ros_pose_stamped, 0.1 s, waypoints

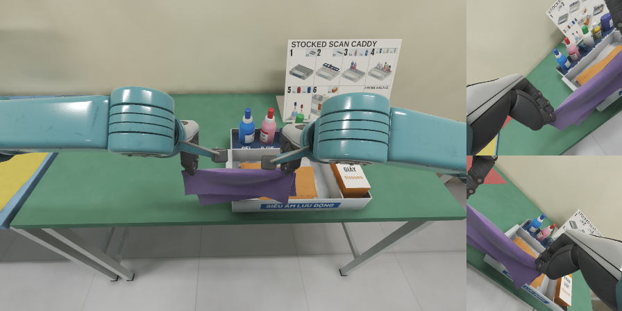R 413 -113 223, 0 0 -100, 100 0 0, 0, tips 15 41 123, 22 49 125, 4 52 123. L 423 87 222, 0 0 -100, -100 0 0, 0, tips 16 -28 124, 20 -41 122, 6 -42 123. Base. Head 0 49. Camera 134 0 577, 66 0 -75, 0 -100 0
right_pose: {position: {x: 0.4128, y: -0.1135, z: 0.2231}, orientation: {x: 0.706, y: 0.708, z: 0.001, w: 0.002}}
right_gripper: {position: 0.0000}
right_thumb: {thumb_x: 0.0155, thumb_y: 0.0408, thumb_z: 0.1231}
right_index: {index_x: 0.0221, index_y: 0.0493, index_z: 0.1254}
right_middle: {middle_x: 0.0041, middle_y: 0.0518, middle_z: 0.1231}
left_pose: {position: {x: 0.4230, y: 0.0870, z: 0.2222}, orientation: {x: 0.709, y: -0.706, z: -0.002, w: 0.001}}
left_gripper: {position: 0.0000}
left_thumb: {thumb_x: 0.0162, thumb_y: -0.0281, thumb_z: 0.1238}
left_index: {index_x: 0.0204, index_y: -0.0410, index_z: 0.1221}
left_middle: {middle_x: 0.0055, middle_y: -0.0422, middle_z: 0.1227}
base: {forward: 0.0000, left: 0.0000, turn_left: 0.000}
head: {pan: 0.000, tilt: 0.851}

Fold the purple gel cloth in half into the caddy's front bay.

right_pose: {position: {x: 0.4128, y: -0.1285, z: 0.2241}, orientation: {x: 0.709, y: 0.705, z: -0.001, w: 0.001}}
right_gripper: {position: 0.0006}
right_thumb: {thumb_x: 0.0196, thumb_y: 0.0700, thumb_z: 0.1081}
right_index: {index_x: 0.0183, index_y: 0.0265, index_z: 0.1134}
right_middle: {middle_x: 0.0046, middle_y: 0.0449, middle_z: 0.1195}
left_pose: {position: {x: 0.4220, y: 0.0720, z: 0.2232}, orientation: {x: 0.708, y: -0.706, z: 0.001, w: -0.001}}
left_thumb: {thumb_x: 0.0190, thumb_y: -0.0593, thumb_z: 0.1115}
left_index: {index_x: 0.0177, index_y: -0.0264, index_z: 0.1133}
left_middle: {middle_x: 0.0047, middle_y: -0.0362, middle_z: 0.1189}
base: {forward: 0.0004, left: 0.0008, turn_left: 0.000}
head: {pan: -0.003, tilt: 0.851}
